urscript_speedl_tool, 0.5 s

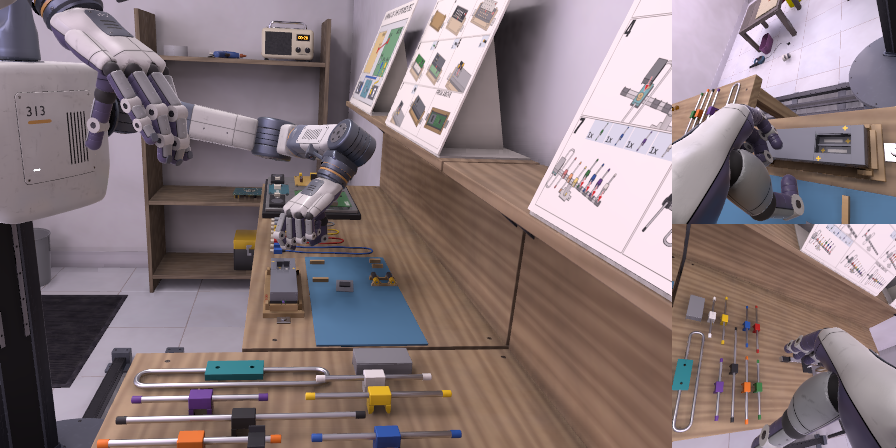R -211 95 589, 0 100 0, 93 0 -38, 96, tips 15 -12 123, 21 106 124, 4 106 125, -13 107 122, -28 104 102. L -47 343 975, 3 100 -2, 78 -1 63, 19, tips 17 -22 106, 17 -69 108, 6 -43 74, -10 -40 66, -21 -39 59. Base. Camera 1210, 1 28 96, 100 -5 0

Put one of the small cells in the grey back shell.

speedl(in_tool([0.000, 0.000, 0.000, 0.00, 0.00, 0.00]), a=5) # right
rq_move(0) # right
set_thumb([0.000, 0.000, 0.000]) # right
set_index([0.000, 0.000, 0.000]) # right
set_middle([0.000, 0.000, 0.000]) # right
set_ring([0.000, 0.000, 0.000]) # right
set_little([0.000, 0.000, 0.000]) # right
speedl(in_tool([-0.039, 0.091, 0.003, 0.01, -0.13, -1.56]), a=5) # left
rq_move(229) # left
set_thumb([0.000, -0.005, 0.000]) # left
set_index([0.002, 0.009, -0.003]) # left
set_middle([0.000, 0.000, -0.003]) # left
set_ring([0.000, 0.000, 0.000]) # left
set_little([0.000, 0.000, 0.000]) # left
set_base([0.000, 0.000, 0.000])
